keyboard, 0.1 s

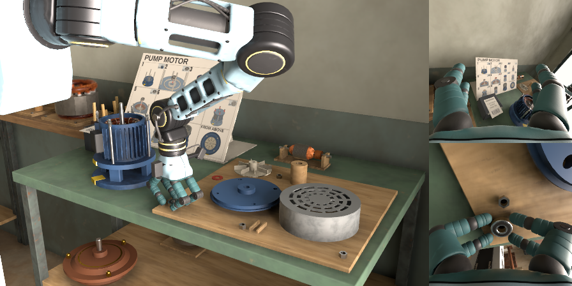R -95 469 939, 0 100 0, 69 0 -73, 23, tips 19 -19 109, 19 20 109, -19 20 109, -19 -19 109. L -515 68 1336, 93 7 35, 36 -31 -88, 112, tips 19 66 131, 19 -66 131, -19 -66 131, -19 66 131. Base. Camera 472, 0 32 95, 100 1 0

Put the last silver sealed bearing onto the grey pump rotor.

R> f1 x1
